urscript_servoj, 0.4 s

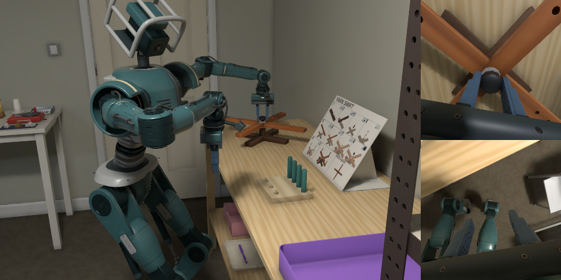R joints 93 42 -89 128 93 -90 68, 332 -121 172, 0 1 -100, 33 -95 -1, 58. L joints 52 99 -68 70 100 -78 -104, 279 696 114, -1 0 -100, -97 -25 1, 32. Torso joints 367. Base. Camera 781 -1296 659, -35 89 -31, 93 36 -3
servoj([1.6202, 0.7298, -1.5566, 2.2409, 1.6285, -1.5787, 1.1790]) # right
rq_move(121) # right
servoj([0.9129, 1.7205, -1.1904, 1.2225, 1.7525, -1.3547, -1.8228]) # left
rq_move(180) # left
set_torso([0.367])
set_base([0.000, 0.000, 0.0000])

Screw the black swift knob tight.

servoj([1.6208, 0.7289, -1.5566, 2.2405, 1.6287, -1.5796, 1.1794]) # right
servoj([0.9098, 1.7289, -1.1982, 1.2325, 1.7610, -1.3337, -2.7846]) # left
rq_move(253) # left
set_base([0.000, 0.000, 0.0001])
